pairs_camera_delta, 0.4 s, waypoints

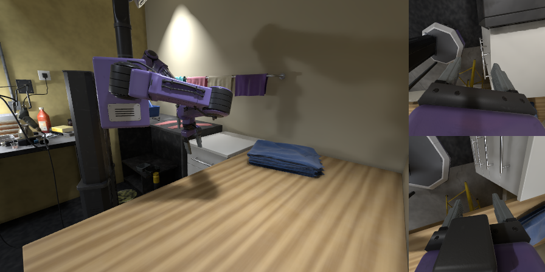R -54 68 1013, 16 89 42, 69 -41 60, 70. L -133 -66 1249, -1 97 25, 90 -10 43, 70. Base. Camera 1230, 1 -97 -26

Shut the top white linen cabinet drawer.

done
